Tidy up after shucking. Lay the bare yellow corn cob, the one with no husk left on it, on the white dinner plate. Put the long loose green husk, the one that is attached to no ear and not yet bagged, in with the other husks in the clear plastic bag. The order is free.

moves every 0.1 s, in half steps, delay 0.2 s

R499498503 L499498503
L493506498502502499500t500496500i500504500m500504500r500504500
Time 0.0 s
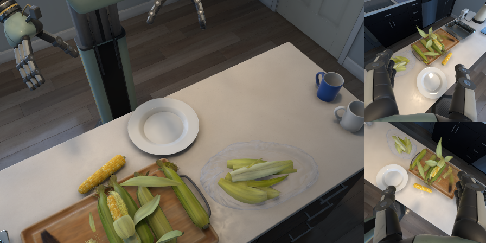C553 R419650407556572459460480411126t500425645i523574647m500574647r477574647e309608462 L496648451490556417402508518126t500576645i523426647m500426647r477426647e559619557

L484520491503504497500t500492500i500508500m500508500r500508500
L473536482503506495500t500490500i500510500m500510500r500510500
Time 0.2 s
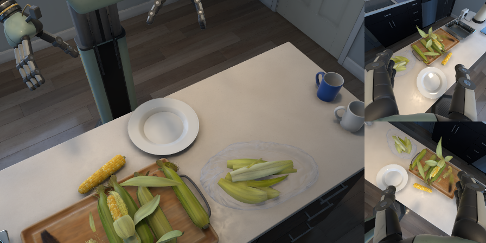C553 R419650407556572459460480411126t500425645i523574647m500574647r477574647e309608462 L495649450489556418402508518126t500575645i523427647m500427647r477427647e559619556

L463550472504508494500t500489500i500510500m500510500r500510500
L454560465506510494500t500491500i500510500m500510500r500510500
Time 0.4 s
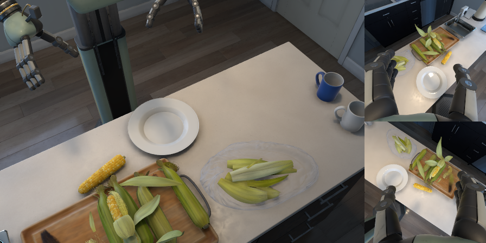C553 R419650407556572459460480411126t500425645i523574647m500574647r477574647e309608462 L492653448489557419403510521118t500569645i523434647m500434647r477434647e558620551

L447570461508512493500t500492500i500511500m500511500r500511500
L444576460508512493500t500494500i500511500m500511500r500511500
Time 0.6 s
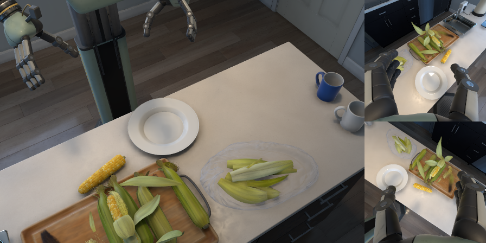C553 R419650407556572459460480411126t500425645i523574647m500574647r477574647e309608462 L488659444487560421404512525106t500563645i523439647m500439647r477439647e557621544

R499498504 L444576460508512493500t500494500i500510500m500510500r500510500e471520419
L444574460508512493500t500494500i500504500m500504500r500504500
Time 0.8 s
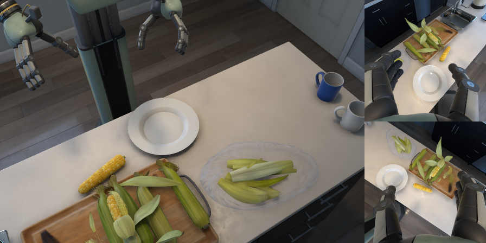C553 R419650407556572459460480411126t500425645i523574647m500574647r477574647e309608462 L482668439485563424405513529096t500559646i523446647m500446647r477446647e554623534

L444572460508512493500t500493499i500504500m500504500r500504500
L442576458508514493500t500496500i500500499m500500499r500500499
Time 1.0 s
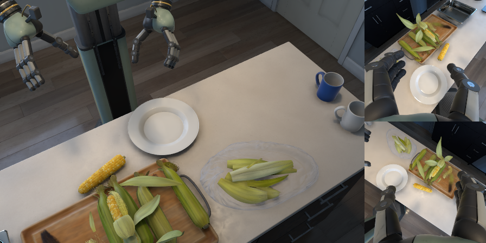C553 R419650407556572459460480411126t500425645i523574647m500574647r477574647e309608462 L475676434483566427407515534088t500556646i523451647m500451647r477451647e550625526

R501498504 L444576458508514491500t500494500i500506500m500506500r500506500
L446576459508512493500t500501500i500501500m500501500r500501500
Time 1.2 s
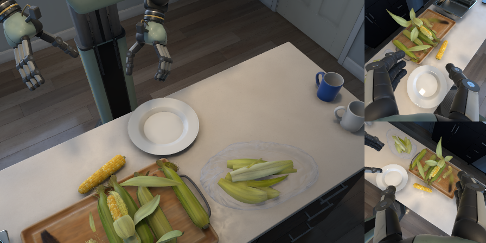C553 R419650407556572459460480411126t500425645i523574647m500574647r477574647e309608462 L469685429481569430410516540084t500553645i523452647m500452647r477452647e546629517

L446576459506512494500t500498499
L446574459506512494500t500496500i500502500m500502500r500502500
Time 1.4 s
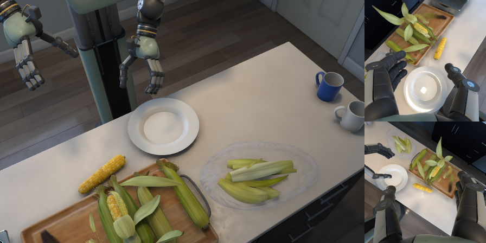C553 R419650407556572459460480411126t500425645i523574647m500574647r477574647e309608462 L463694424480572434412517544080t500552646i523454647m500454647r477454647e541633509

L444574460508512491500t500484499i500508500m500508500r500508500
L444574460508512491500t500498500i500499500m500499500r500499500
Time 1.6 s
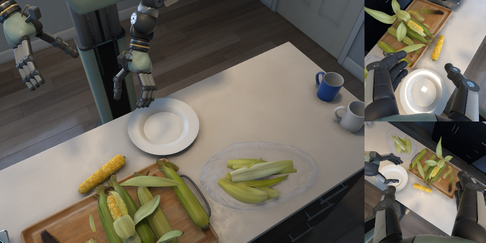C553 R419650407556572459460480411126t500425645i523574647m500574647r477574647e309608462 L457702419479574437415518549080t500551645i523453647m500453647r477453647e535637503

L444574460508512493500e432528447
L445576457508512493500t500505500e420502451
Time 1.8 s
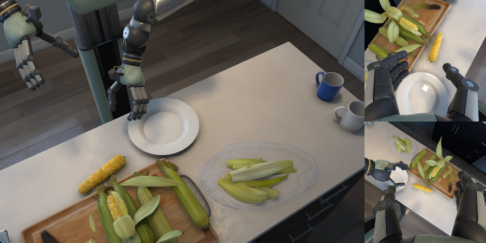C553 R419650407556572459460480411126t500425645i523574647m500574647r477574647e309607462 L450711414479577440418519553069t500544645i523458647m500458647r477458647e528641497

L449576456506512494500i500498500m500498500r500498500e409484448
L454576456506512494500e402484455
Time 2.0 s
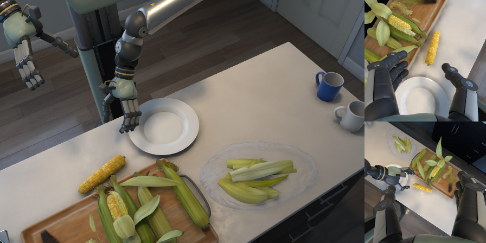C553 R419650407556572459460480411126t500425645i523574647m500574647r477574647e309607462 L444719409478580444421519558076t500547645i523454647m500454647r477454647e519641491

L461574458506512494500e400498460
L468570462506512494500e409516469
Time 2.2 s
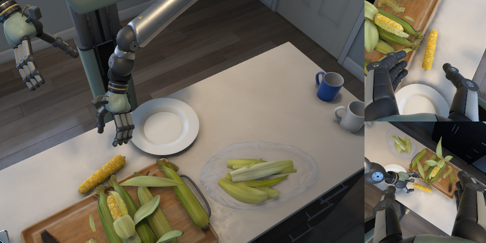C553 R419650407556572459460480411126t500425645i523574647m500574647r477574647e309607462 L439728404478582447424519562078t500548645i523453647m500453647r477453647e509640486

L478558467506510494500e427534478
L487546475504508494500
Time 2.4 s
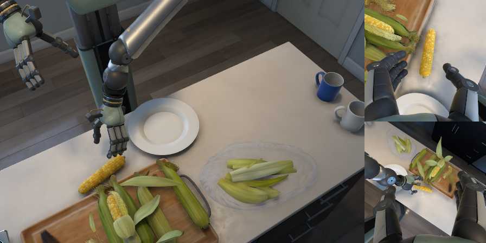C553 R419650407556572459460480411126t500425645i523574647m500574647r477574647e309607462 L435737399478584451428520566078t500548645i523453647m500453647r477453647e499641482

L493534485503506497500
L496516493502504499500
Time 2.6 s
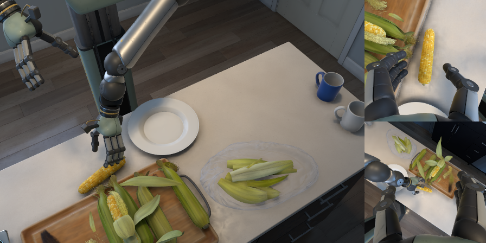C553 R419650407556572459460480411126t500425645i523574647m500574647r477574647e309607462 L433742396478586454430520569078t500548645i523453647m500453647r477453647e493645481

L500504500
hold
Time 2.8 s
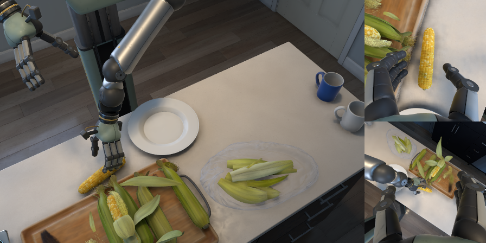C553 R419650407556572459460480411126t500425645i523574647m500574647r477574647e309607462 L432745395478586455431519570078t500548645i523453647m500453647r477453647e490647480

L501498504
hold
hold
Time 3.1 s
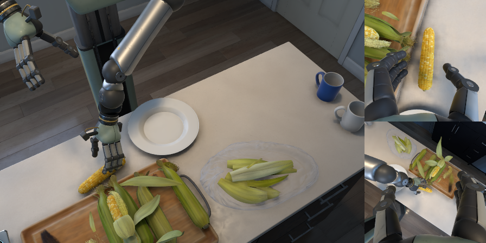C553 R419650407556572459460480411126t500425645i523574647m500574647r477574647e309607462 L432745395478586455432519570078t500548645i523453647m500453647r477453647e490647480

hold
L502496506
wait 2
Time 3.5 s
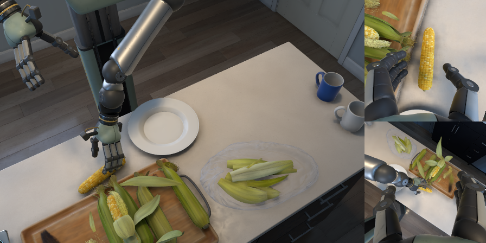C553 R419650407556572459460480411126t500425645i523574647m500574647r477574647e309607462 L432745395478586455432519570078t500548645i523453647m500453647r477453647e490647480

L501498504
hold
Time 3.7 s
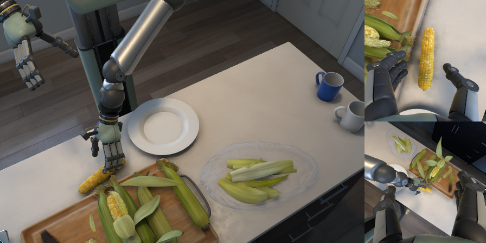C553 R419650407556572459460480411126t500425645i523574647m500574647r477574647e309607462 L433745395478586455431519570078t500548645i523453647m500453647r477453647e490647480

L501504504t500498500i500502500m500502500r500502500
L502522506499502498500t500495500i500505500m500505500r500505500
L502542506
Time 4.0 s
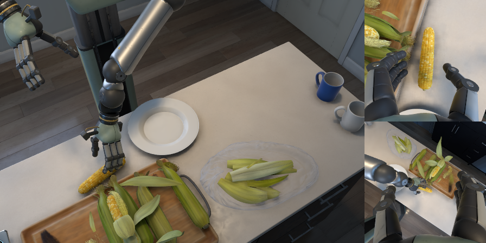C553 R419650407556572459460480411126t500425645i523574647m500574647r477574647e309607462 L433745395478586455431519570077t500548645i523453647m500453647r477453647e490647480

L499552498i500505500m500505500r500505500
L497550491t500497500i500505500m500505500r500505500
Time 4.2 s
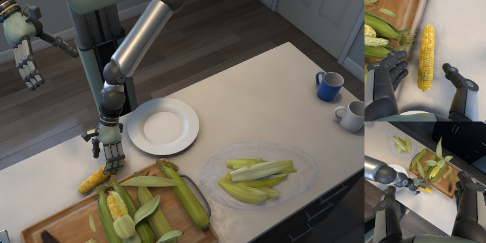C553 R419650407556572459460480411126t500425645i523574647m500574647r477574647e309607462 L433750396478587455432520571071t500545645i523456647m500456647r477456647e489650480

L492536490500502500500t500496500i500505500m500505500r500505500
L494520494t500496500i500505500m500505500r500505500
